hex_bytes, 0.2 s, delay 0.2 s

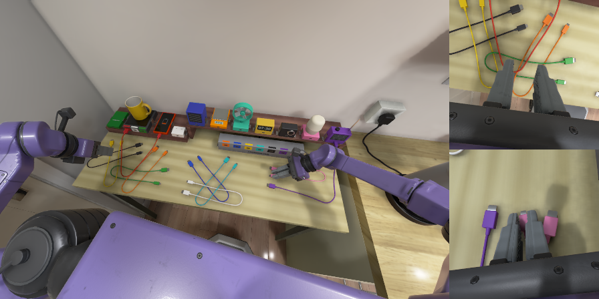R 217 661 300, -72 70 -1, -1 0 100, 11. L -407 483 305, 7 90 43, 99 0 -16, 28. Base. Head 16 57. Camera 680, 0 84 54, 100 0 0

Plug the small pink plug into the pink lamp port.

85C8077766EE7FE908FE9800800800800800800B32800800800800800
